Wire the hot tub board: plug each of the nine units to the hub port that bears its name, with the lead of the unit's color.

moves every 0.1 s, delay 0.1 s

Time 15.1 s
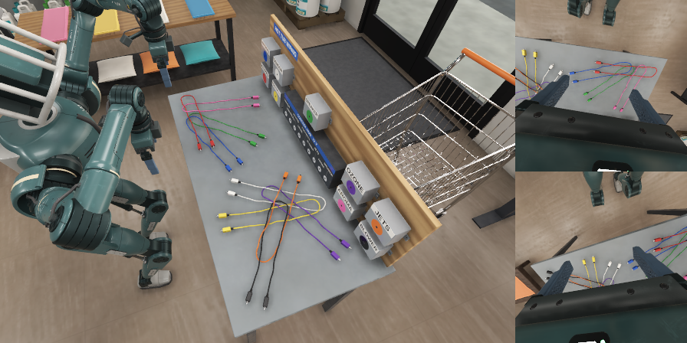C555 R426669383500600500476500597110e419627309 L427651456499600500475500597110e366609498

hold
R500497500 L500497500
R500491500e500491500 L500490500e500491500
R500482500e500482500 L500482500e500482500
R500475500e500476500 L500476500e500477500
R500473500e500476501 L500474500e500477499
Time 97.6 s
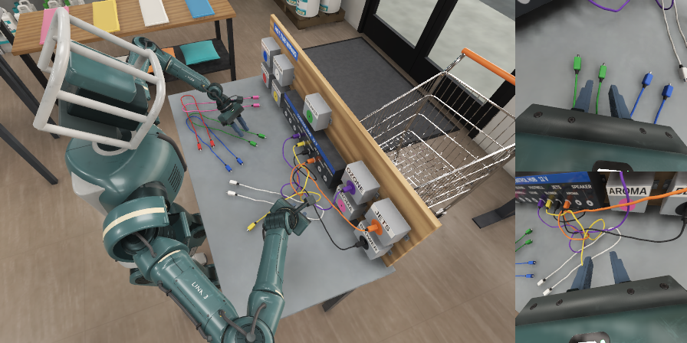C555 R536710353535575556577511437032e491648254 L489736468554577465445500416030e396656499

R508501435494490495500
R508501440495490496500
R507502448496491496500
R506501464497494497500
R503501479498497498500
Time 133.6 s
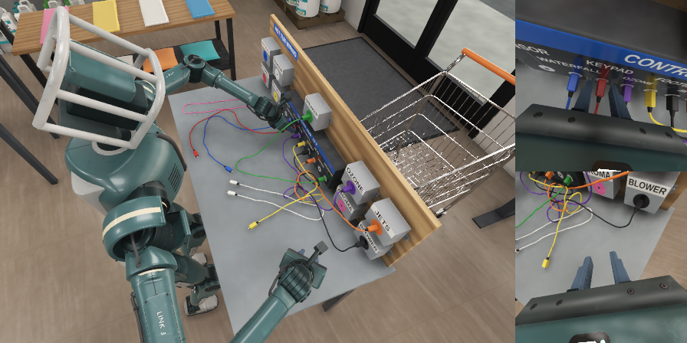C555 R540711323532576556587500450032e469656241 L541733473559578522534500406030e441666488

L474478501501502500500
L461472506501504500500
L451473519500505500500
L446477531500506500500
L446485542500507500500
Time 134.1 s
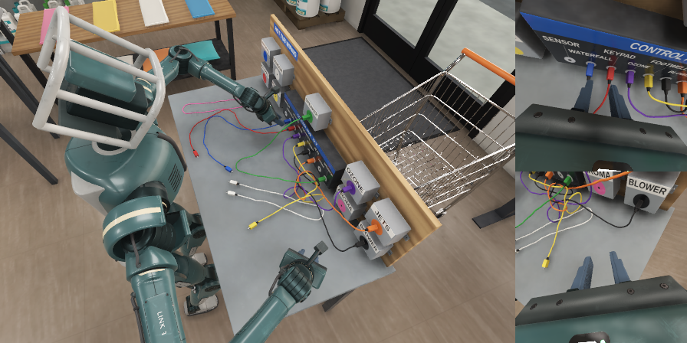C555 R540711323532576556587500450032e469656241 L523721478561577519530500404030e419659497

L449492548500507500500
L453500553500507500500
L458506555500507500500
L463514557500507500500
L468521556500507499500
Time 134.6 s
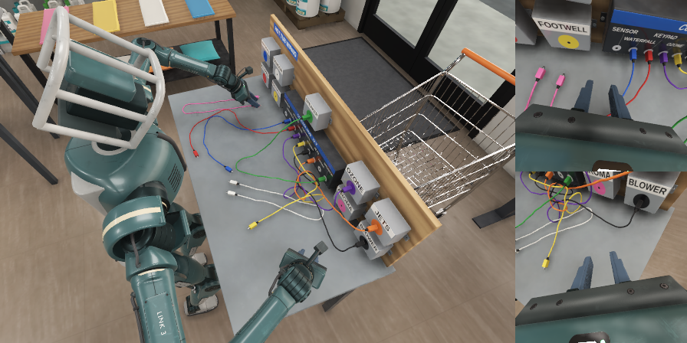C555 R540711323532576556587500450032e469656241 L501719501562577512519500402030e394656499

L478530548500507499500
L487534539501506500500
L496529523501504500500
L500519511e511503502
L501509503500501500500e507500501
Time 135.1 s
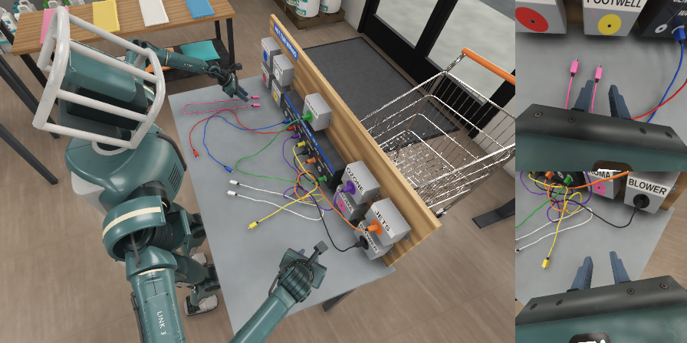C555 R540711323532576556587500450032e469656241 L491734524564576505508500400030e393658498

hold
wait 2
L500500500
hold
L504504500
L512509501
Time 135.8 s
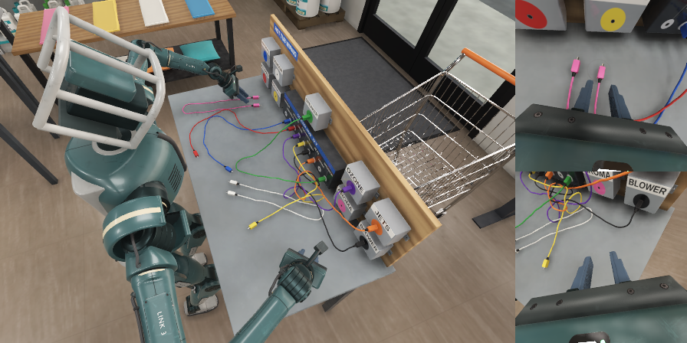C555 R540711323532576556587500450032e469656241 L491736524564577505507500400030e394659498

L520516502
L525523503500501500500
L522522502
L514516501
L505507501501500500470
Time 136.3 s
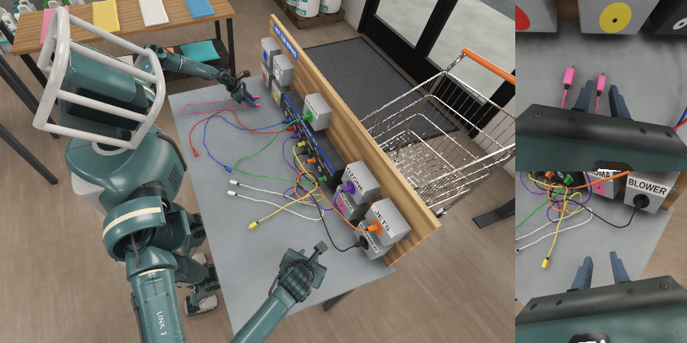C555 R540711323532576556587500450032e469656241 L501745525564577504506500400030e406665498

hold
L500500501
hold
hold
hold
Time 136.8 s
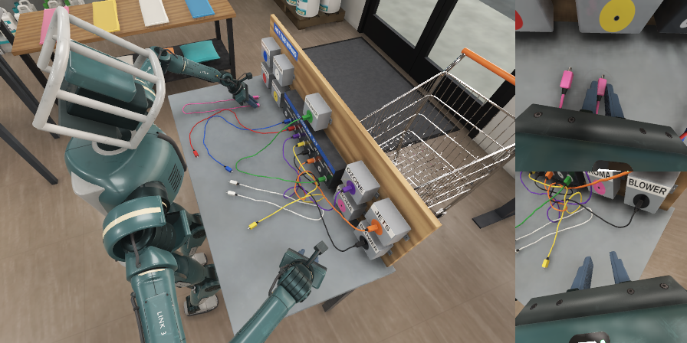C555 R540711323532576556587500450032e469656241 L502746525564577505506501400014e407665498

L499498498
L498493494
L493485485500499500500
L487477471499498500500
L483473459499498500500
L482472453499498500500
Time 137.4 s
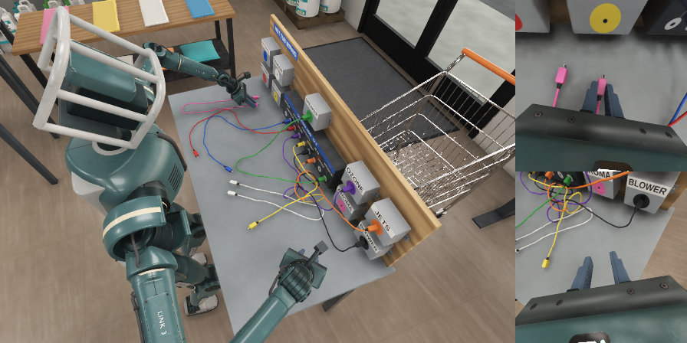C555 R540711323532576556587500450032e469656241 L499741519564577505508501400014e401660499

L484472450500497500500
L486470445500496500500
L490468441500496500500
L494468438499497500500
L499469439499497501500
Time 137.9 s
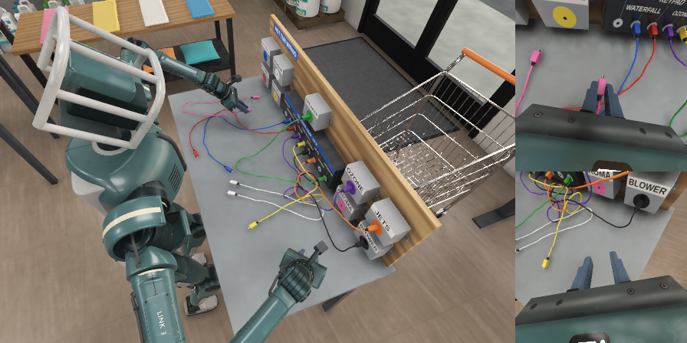C555 R540711323532576556587500450032e469656241 L491723489564576510514501401014e386655497

L504471438500497501500
L510473438500497500500e541495506
L517475437500497500500e560493505
L524478440499496500500e573491499
L530482441499496500500e583492490
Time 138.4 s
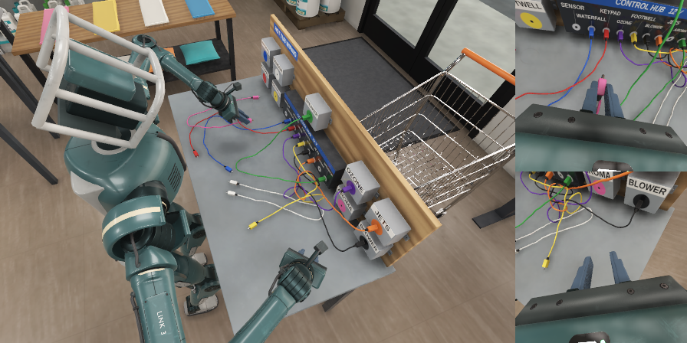C555 R540711323532576556587500450032e469656241 L495709457563577513519501402014e410653499

L537485443500497500500e587492479
L543492446500497500500e583494471
L548498451500497500500e574498464
L553504455499497500500e565503460
L555512460499497500500e556509457
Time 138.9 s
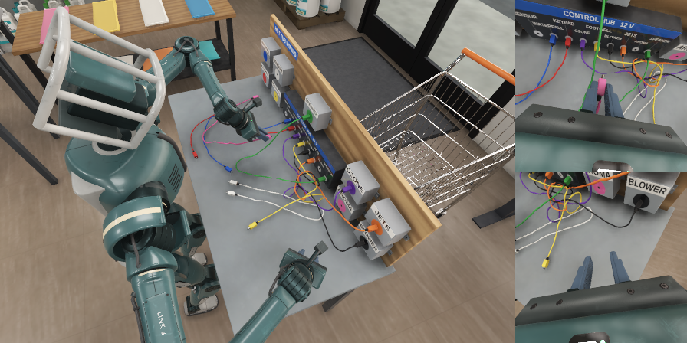C555 R540711323532576556586500450032e469656241 L516704429562577517526501403014e450651483

L557520467500497500500e547514456
L556529474500497499500e538517458
L553538482500497499500
L549544489500498499500
L539545496500498500500
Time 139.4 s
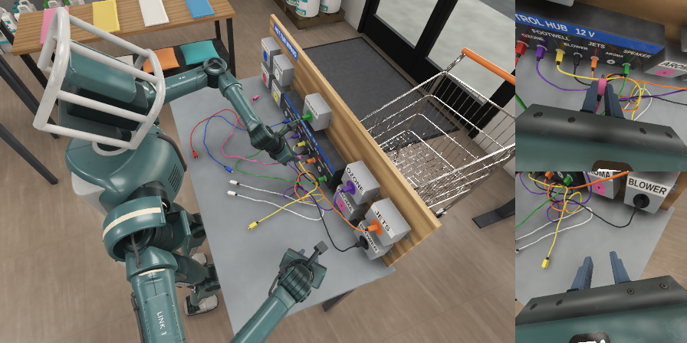C555 R540711323532576556586500450032e469656241 L545718415561577521532501405014e469660461

L529541501
L517529503
L509518503
hold
L501503502500500500500
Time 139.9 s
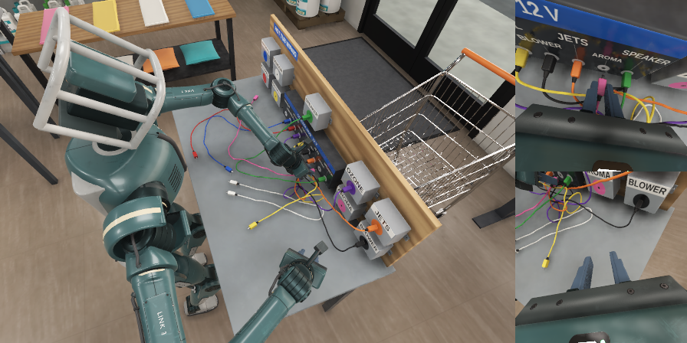C555 R540711323532576556587500450032e469656241 L556733414560577522533500406014e472668453

hold
hold
hold
hold
L502500501
L505500502500499499500
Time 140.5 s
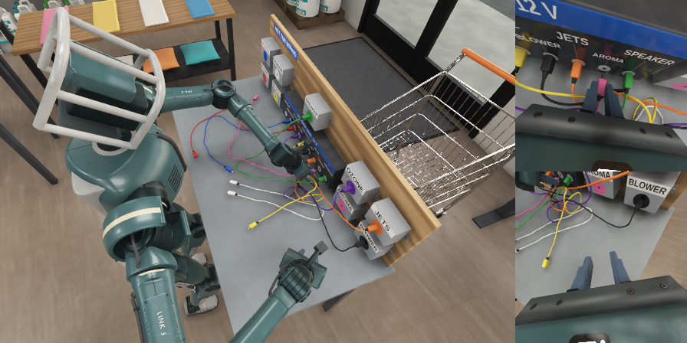C555 R540711323532576556587500450032e469656241 L556733415560577522534500406014e472668454

L506500502
L506500502
L506500502
L506500502
L507501502
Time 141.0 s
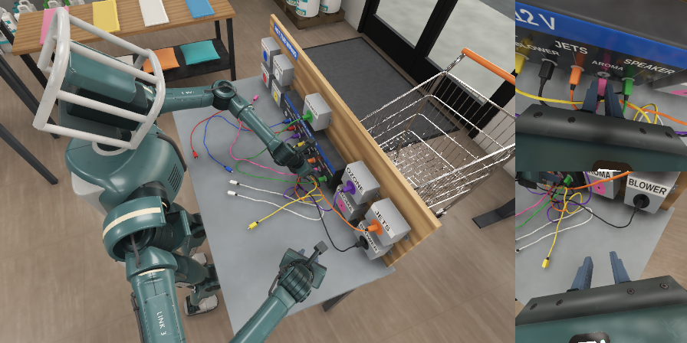C555 R540711323532576556587500450032e469656241 L559733416561576522534500406014e472669452

L508501503
L511502504
L511503504
hold
hold
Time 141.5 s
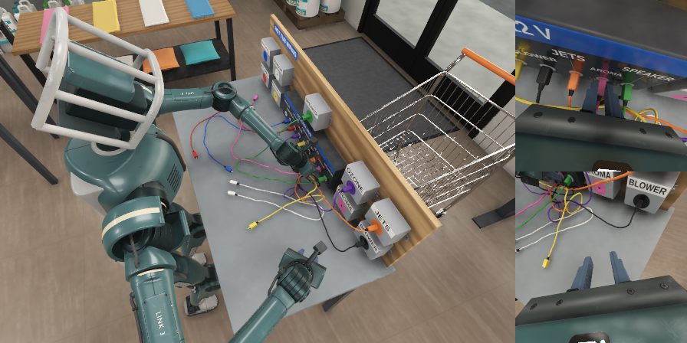C555 R539710323533576556587500450032e468656241 L561733417560577522535500406014e473669450

hold
L503502501
L500501500500500499512
hold
hold
hold
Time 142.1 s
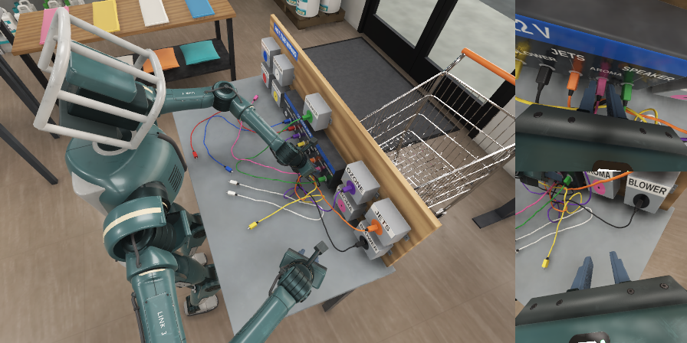C555 R540711323532576556587500450032e469656241 L561733417561576522535500406024e473669451

L499499500500500500506
L495495499
L490489498500501500500
L478479498500503500500e493485520
L466473500500506500500e488479530
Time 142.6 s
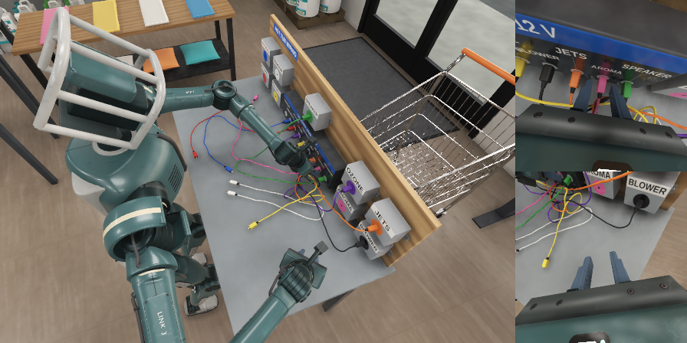C555 R540711323532576556587500450032e469656241 L558730416561576522533500406032e472666455

L455470508500509500500
L449473517500511501500
L447476527500513501500
L447481533500513501500
L449486538500513501500e441484549
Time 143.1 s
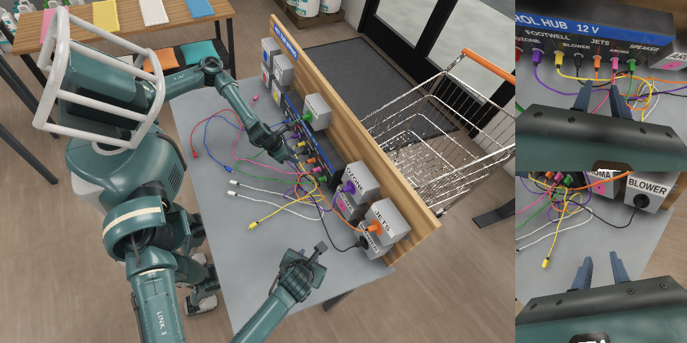C555 R540711323532576556587500450032e469656241 L537717422564576512518500402032e459658475

L450489542500514500500e432486544
Re500499500 L452492545500514500500e424489538
L453494548500513501500
L456496548500513501500
L457497550500513500500
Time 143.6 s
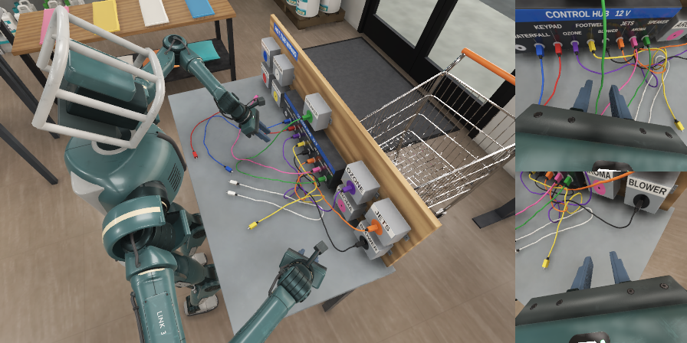C555 R540711323532576556587500450032e469656241 L511711444564576497495500400032e423652496

L458499550500513500500
L460499551501513500500
L465500548501512500500
L470501541501511500500
L479501528500508500500
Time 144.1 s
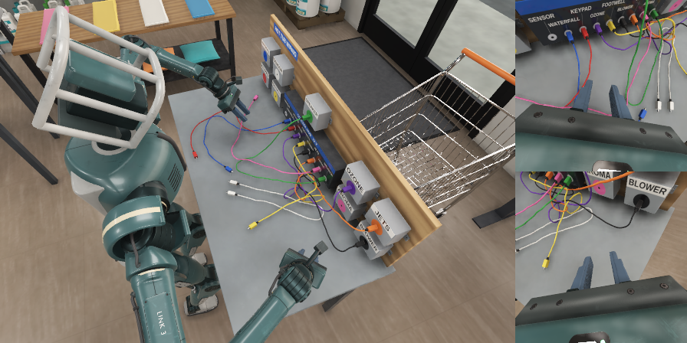C555 R540711323532576556587500450032e469656241 L490710470562576482473500404032e385653497

L487501516
L495501507
hold
hold
hold
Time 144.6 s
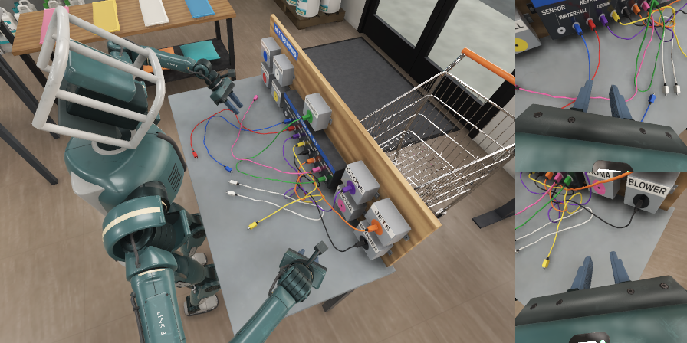C555 R540711323532576556587500450032e469656241 L484711478561576478466500406032e377654495

L500499500500501500500
B500503500
L500500500 B500506500
B500510500
B500514500
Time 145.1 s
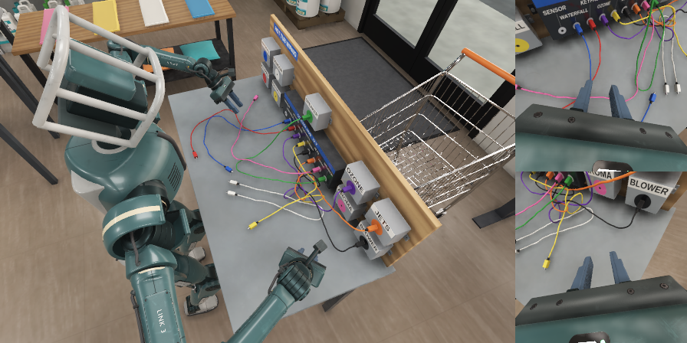C555 R539711325532576556587500450032e468656243 L483711480561576477465500406032e377654497

B500518500
B500521500
B500524500
B499526500
B499529500
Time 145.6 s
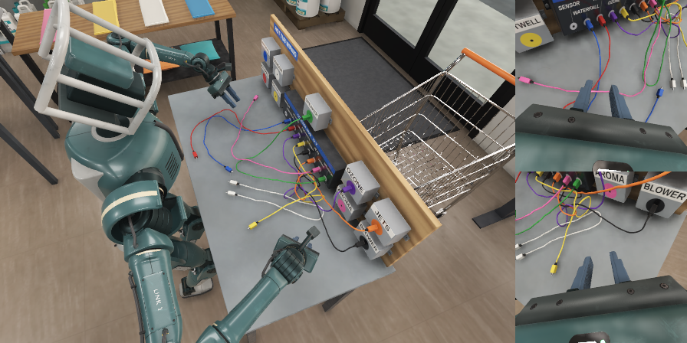C555 R535711335532576556587500450032e464656253 L480711491561576477465500406032e373654507

B500531500
B500534501
B500535501
B499538500
B500539500
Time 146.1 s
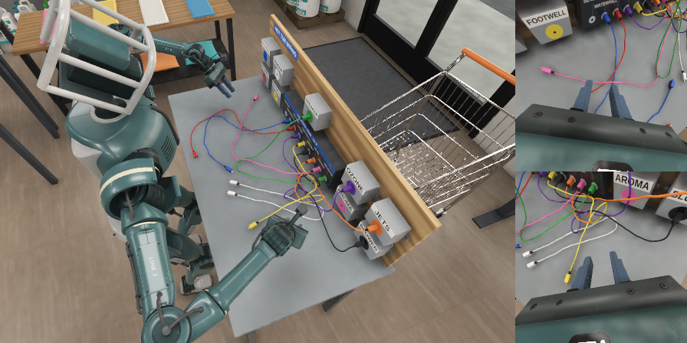C555 R529711352532576556587500450032e458656270 L473711507561576478465500406032e366654524

B500540500
B500540500
B499541500
B499541500
B500540500
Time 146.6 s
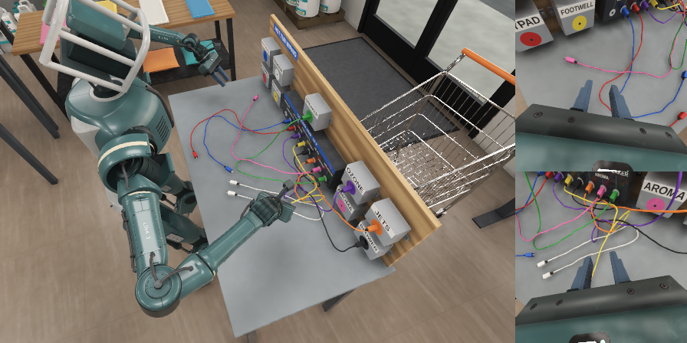C555 R522711372532576556587500450032e451656290 L466711527561576478465500406032e359654544

B500540500
B500540501
B499538501
B499536500
B500534500
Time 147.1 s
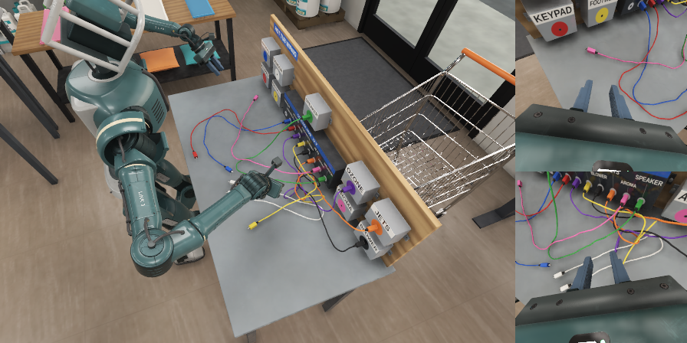C555 R515711391532576556587500450032e444656309 L458711546561576478465500406032e352654562

B500533500
B500531500
B500528500
B500525500
B500522500
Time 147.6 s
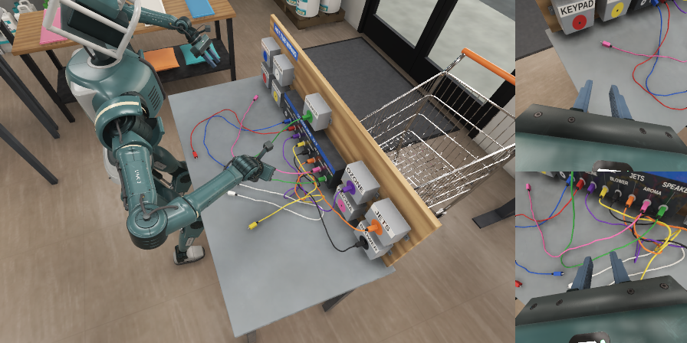C555 R509711406532576556587500450032e438656323 L453711561561576478465500406032e346654577

B499518500
B499515500
B500512500
B500509500
B500505500
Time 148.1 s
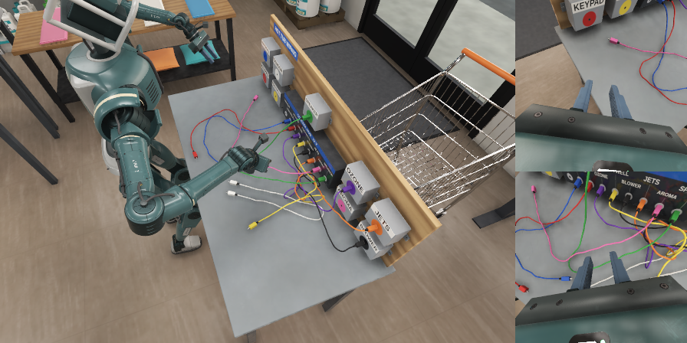C555 R507711412532576556587500450032e436656330 L451711567561576478465500406032e344654583

hold
hold
hold
hold
hold
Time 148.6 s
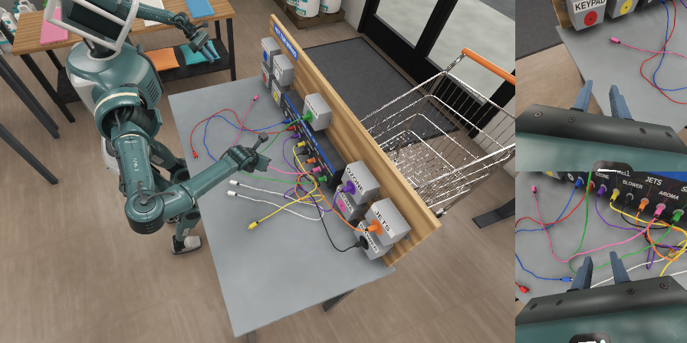C555 R507711413532576556587500450032e436656331 L450711568561576478465500406032e343654584

R499500506500500500497
R498500515500500500497
R496500531
R493500546
R492500558
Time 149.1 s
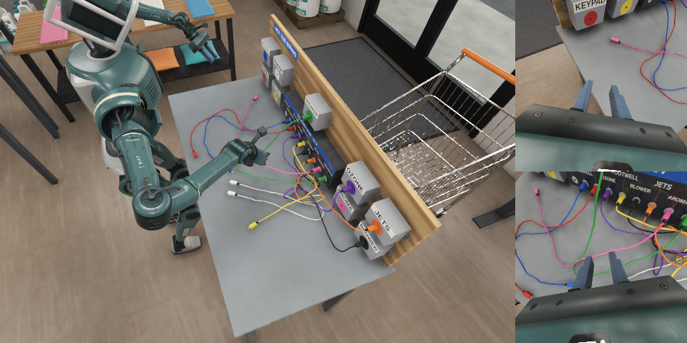C555 R505711422532576556587500450029e440654333 L450711568561576478465500406032e343654584

R491501564
R491502568e554481543
R491502567
R491503567
R491505566
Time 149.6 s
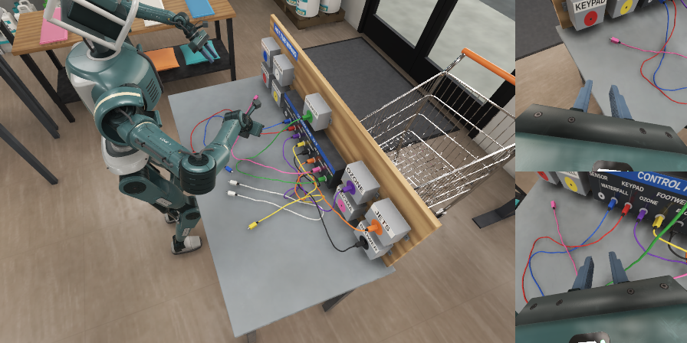C555 R501712455532577556587500451029e466645352 L450711568561576478465500406032e343654584

R491506565e535503563
R492507566e529506563
R492508567e523508567
R492510566e516512567
R493513565e510515565
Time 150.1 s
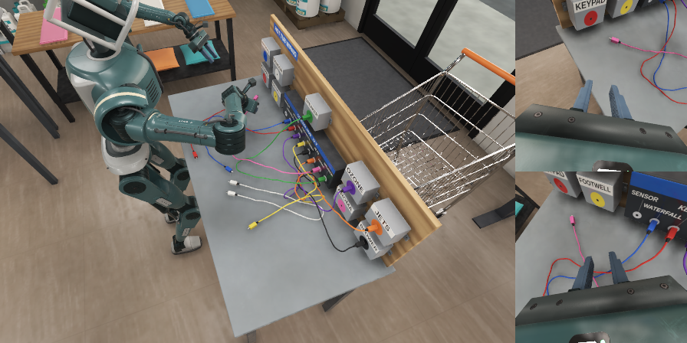C555 R497716489532577556587500451029e483648384 L450711568561576478466500406032e343654584

R494517563e504516564
R496522561e498518562 Le499499500
R498527558e492524560
R500530549501501501500e489525550
R502530539
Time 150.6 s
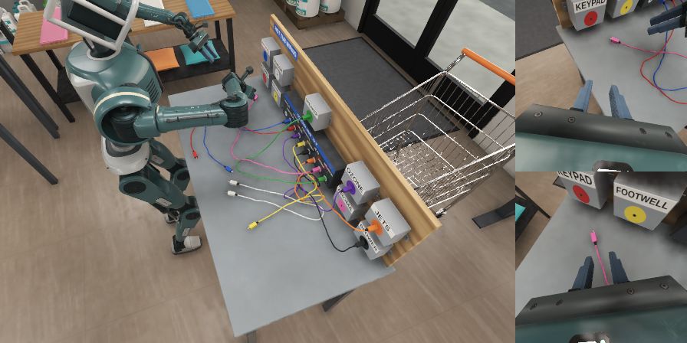C555 R494728523532577556587500451029e483659423 L450711568561576478466500406032e343654584

R503525524500500500500
R504516511
R504508502
R502503500
hold
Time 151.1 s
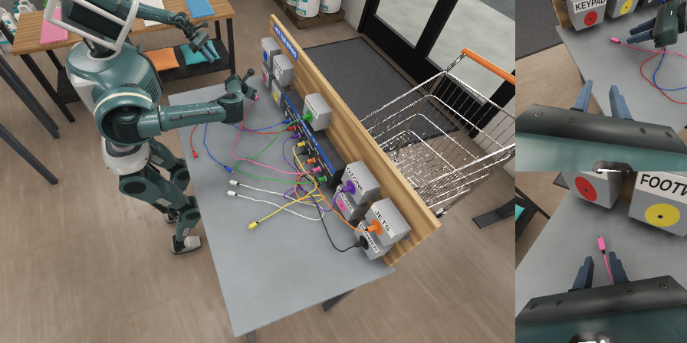C555 R495736530532577556587500451029e480665430 L450711568561576478465500406032e343654584

hold
R505506506500499500500
R509513513500498500500
R511521519500496500500
R512524520500496500500
R509519515
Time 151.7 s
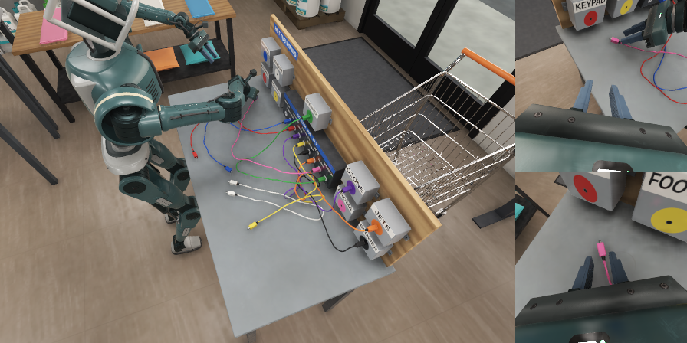C555 R499742536529577557589500454029e476670437 L450711568561576478465500406032e343654584

R505512508500499500471
hold
hold
hold
R500500500
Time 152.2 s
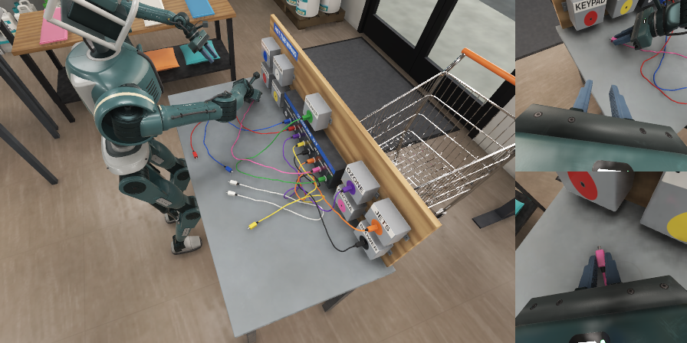C555 R501746539529577558590500456014e474673440 L450711568561576478465500406032e343654584

hold
R500499500 L500500499500501500506
R499494499500501500500 L499500493500504500500
R499486497500502500500 L497501483500508500500
R496473488500505500500 L494501466500517500500
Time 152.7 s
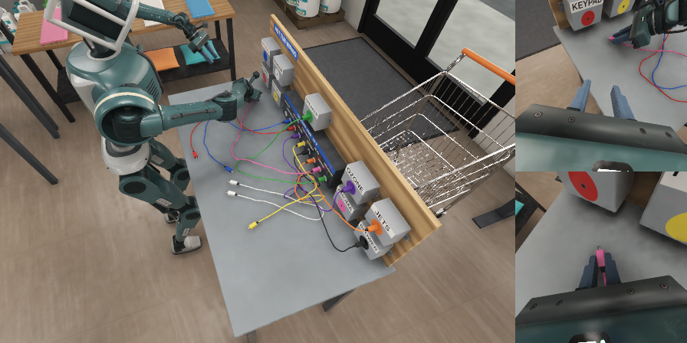C555 R501743539530577557589500454014e475671439 L450711565559576474460500408038e344654584

R493464476500508500500e518471475 L492502451500525500500
R489459463500512500500 L490502439500531500500
R487461452500515500500 L489503434500535500500
R487464445500516500500 L488503432501536500500
R488467441500516500500 L488502431501535501500
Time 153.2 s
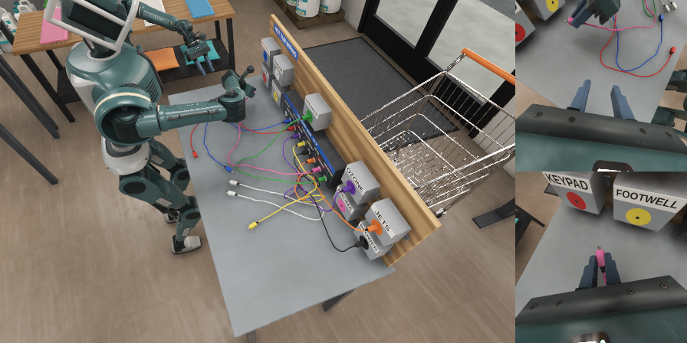C555 R495724519541576550577500436014e484658421 L444712535537576447418500443038e355654587

R490471439500515500500e508479457 L489502432500531501500
R492474437499514500500e504480456 L489502432500526500500e554495503
R495477435499514500500e502482453 L488503431500517500500e553493499
R499480434499513501500e498486449 L488503431500508500500
R505482433499513500500e494487446 L488502430499503500500
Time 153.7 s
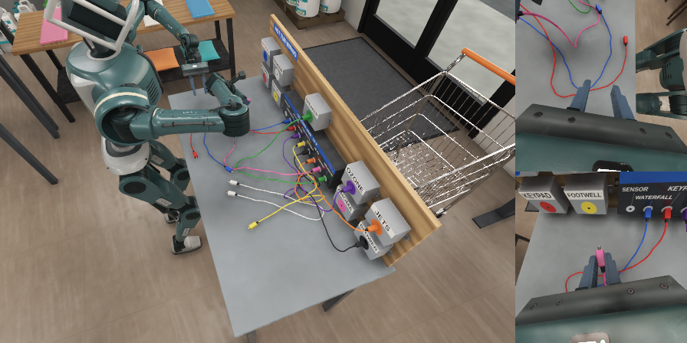C555 R491711487552576538559500419014e486648397 L438713499514577438402500478038e382652588

R509485433499513500500e490489443 L488502431
R514489433498514500500e486493442 L489502436
R517490433498513500500e479495444 L491501443
R519494433497512499500e474498441 L494501460
R521494434496509499500e468500442 L496500476
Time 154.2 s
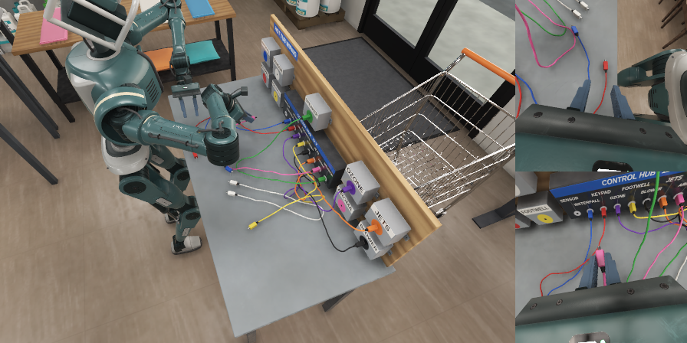C555 R498705452560576524540498408014e476645367 L433715469513577437402500479038e413654575

R525496436495506498500e464503445 L499499490
R529499439495504498500e462506452
R536502442494502498500e464507461
R541503447493501498500
R546504450492500497500
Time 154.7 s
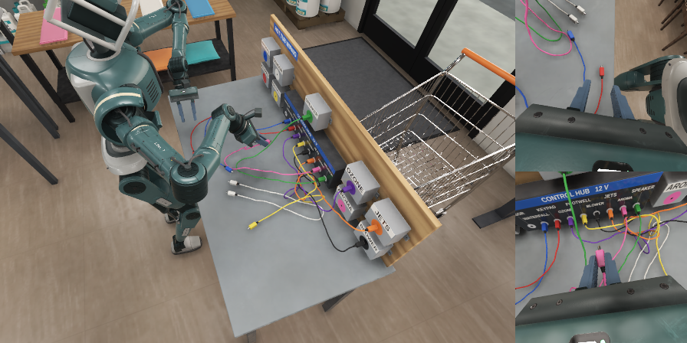C555 R512704424563576514534489406014e461647347 L432714466514576437402500478038e415656573

R548505454491500497500
R551507457490500496500
R554509461489500496500e508498507
R555513464489500496500e515497513
R556515467491500496500
